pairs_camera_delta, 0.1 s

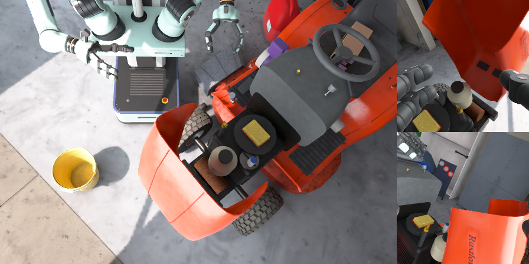R -303 -281 1132, 95 29 6, -18 71 -68, 152, tips 0 -92 177, 15 90 178, -15 90 178. L 110 -354 1223, -6 99 11, -100 -6 5, 81, tips 0 57 177, 15 -46 178, -15 -46 178. Camera 2180, 10 -36 -93

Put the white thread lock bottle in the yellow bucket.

R: position x=+0 y=+0 z=+0 rotation rx=+0.0 ry=+0.0 rz=-0.1 | L: position x=+18 y=+44 z=+30 rotation rx=+4.3 ry=-2.1 rz=-3.0 grip=-12 thumb thumb_x=+0 thumb_y=-9 thumb_z=+0 index index_x=+0 index_y=+5 index_z=+0 middle middle_x=+0 middle_y=+5 middle_z=+0
